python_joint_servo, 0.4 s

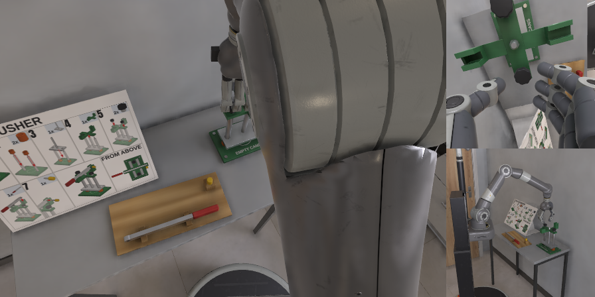R joints -28 32 -27 92 -4 70 154, 637 88 262, 0 0 -100, -100 -7 0, 46, tips 0 -36 176, 30 33 178, 0 33 179, -30 33 178. Torso joints 788. Base. Camera 169 170 804, 49 -8 -87, -4 -100 7
arm.servo_j([-0.490, 0.562, -0.464, 1.597, -0.062, 1.229, 2.681])
arm.gripper.move(0.046)
arm.move_thumb(0.000, -0.036, 0.176)
arm.move_index(0.030, 0.033, 0.178)
arm.move_middle(0.000, 0.033, 0.179)
arm.move_ring(-0.030, 0.033, 0.178)
torso.move(0.788)
base.move(0.000, 0.000, 0.000)

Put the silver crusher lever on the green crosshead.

arm.servo_j([-0.490, 0.562, -0.464, 1.595, -0.063, 1.231, 2.680])
arm.gripper.move(0.084)
arm.move_thumb(0.000, -0.061, 0.182)
arm.move_index(0.030, 0.069, 0.181)
arm.move_middle(0.000, 0.058, 0.183)
arm.move_ring(-0.030, 0.067, 0.183)
